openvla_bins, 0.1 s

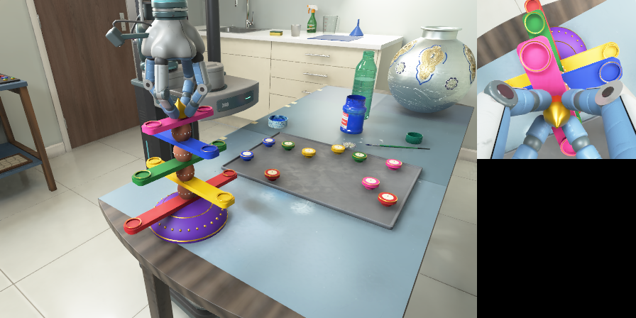R -115 -101 636, 1 89 45, 31 -43 85, 23, tips 0 -21 156, 21 0 157, 0 21 157, -21 0 157. Base. Camera 458, -1 -89 -45

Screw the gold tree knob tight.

128 128 128 128 166 148 13 128 128 128 128 128 128 128 128 128 128 128 128 128 128 128
